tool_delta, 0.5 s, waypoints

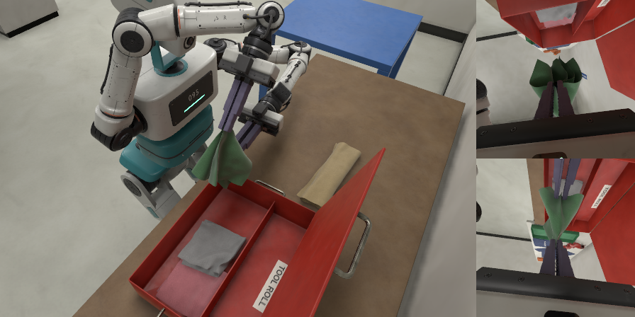R -25 529 550, -37 69 -62, 85 -2 -53, 3. L -6 657 582, -53 9 -85, 85 -2 -53, 9. Base. Camera 904, 0 76 65, 100 -1 0

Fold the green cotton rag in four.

R500500500500500500499 L498500500500500500525 B500500500
